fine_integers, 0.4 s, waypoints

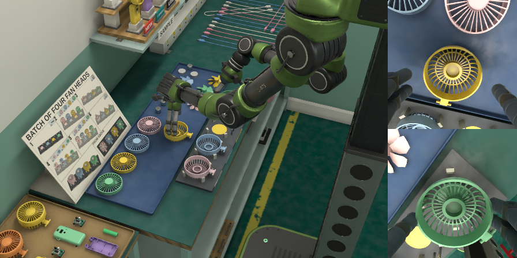R 412 -305 83, 0 0 -100, -71 -70 0, 87, tips 0 -51 145, 12 53 147, -12 53 146. L 561 -95 78, 0 0 -100, 18 -98 0, 102, tips 0 60 145, 12 -59 146, -12 -59 146. Base. Camera -18 1197 1348, 27 -68 -68, -93 -37 0
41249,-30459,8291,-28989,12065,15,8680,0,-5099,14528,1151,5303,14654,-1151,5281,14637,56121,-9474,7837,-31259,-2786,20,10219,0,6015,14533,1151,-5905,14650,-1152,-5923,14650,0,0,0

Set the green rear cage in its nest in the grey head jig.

41353,-30521,5861,-29075,11878,-13,7314,0,-3851,14510,1151,4401,14724,-1152,4148,14653,56145,-9635,4710,-31240,-2859,-2,10309,0,6101,14526,1151,-5937,14645,-1152,-5956,14645,30,40,0
